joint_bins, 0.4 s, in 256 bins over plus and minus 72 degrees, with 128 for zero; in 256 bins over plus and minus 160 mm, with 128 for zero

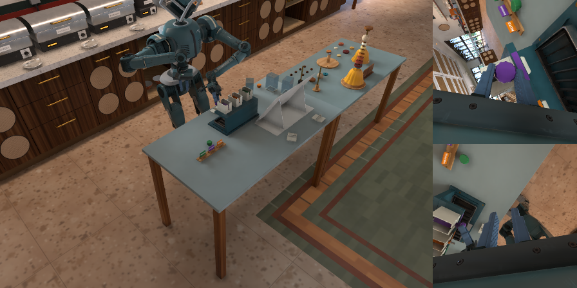R joints 115 68 -100 115 -77 98 93, 391 -304 329, 1 -1 -100, -71 -70 0, 22. L joints 77 12 -116 110 -9 -67 -14, 455 -100 165, 79 -50 -36, 0 58 -81, 33. Torso joints 443. Base. Camera 1734 -1338 1362, -55 52 -66, 70 71 -2

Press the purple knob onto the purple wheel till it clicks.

128 128 128 127 128 128 127 52 128 128 128 123 128 133 128 32 128 128 128 128
